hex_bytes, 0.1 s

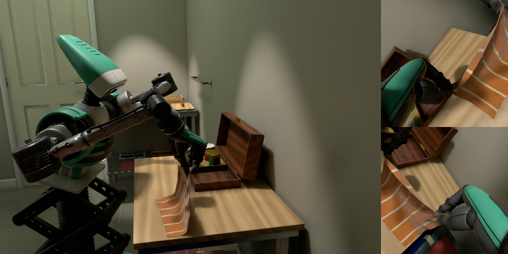R -14 349 888, -3 100 -2, 82 4 57, 0, tips 15 41 125, 25 50 125, 7 51 125, -10 43 56, -22 42 51. L -54 371 1096, -3 100 1, -97 -3 22, 0, tips 14 -38 125, 24 -48 125, 6 -49 125, -10 -43 56, -22 -42 51. Base. Camera 547, -1 24 97, 100 3 0

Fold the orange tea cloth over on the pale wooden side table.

7BB8948B47F37F67FBFFF8008008008008008008008008008008008008008008007C876A8B08097FB802FFF800800800800800800800800800800800800800800800800800800
